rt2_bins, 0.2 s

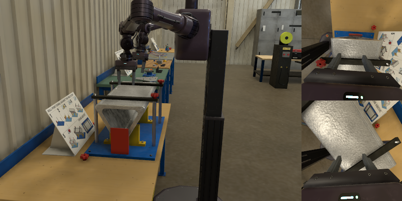R 386 -195 398, 10 18 -98, 86 -52 -1, 66. L 385 202 396, 1 2 -100, 100 -3 1, 66. Base. Camera 75 1693 715, 11 -96 -27, -99 -12 2

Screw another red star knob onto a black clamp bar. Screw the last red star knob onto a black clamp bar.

0 128 128 128 128 128 128 102 128 128 128 128 128 128 101 164 147 128
